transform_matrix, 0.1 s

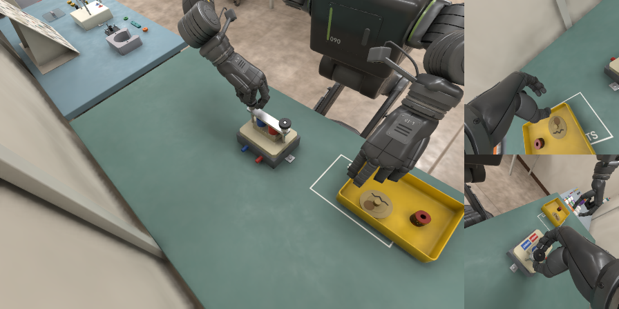R 469 -61 145, 0 -1 -100, -30 95 -1, 30, tips 15 24 124, 24 69 125, 6 69 126, -11 43 56, -22 42 51. L 481 261 167, 0 0 -100, -100 1 0, 34, tips 15 -22 125, 23 -71 126, 7 -72 126, -10 -40 66, -21 -39 59. Base. Camera 795 287 606, -31 -47 -83, -71 69 -13
right matrix: -0.953 -0.303 0.004 0.469 -0.303 0.953 -0.010 -0.061 -0.001 -0.010 -1.000 0.145; gripper: 0.030; thumb: 0.015 0.024 0.124; index: 0.024 0.069 0.125; middle: 0.006 0.069 0.126; ring: -0.011 0.043 0.056; little: -0.022 0.042 0.051
left matrix: -0.006 -1.000 0.003 0.481 -1.000 0.006 -0.001 0.261 0.001 -0.003 -1.000 0.167; gripper: 0.034; thumb: 0.015 -0.022 0.125; index: 0.023 -0.071 0.126; middle: 0.007 -0.072 0.126; ring: -0.010 -0.040 0.066; little: -0.021 -0.039 0.059
base: 0.000 0.000 0.000

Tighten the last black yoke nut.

right matrix: -0.705 -0.709 0.004 0.469 -0.709 0.705 0.001 -0.060 -0.003 -0.002 -1.000 0.145; gripper: 0.033; thumb: 0.015 0.023 0.124; index: 0.024 0.071 0.125; middle: 0.006 0.072 0.125; ring: -0.010 0.043 0.059; little: -0.021 0.040 0.053
left matrix: -0.009 -1.000 0.002 0.482 -1.000 0.009 -0.001 0.261 0.001 -0.002 -1.000 0.166
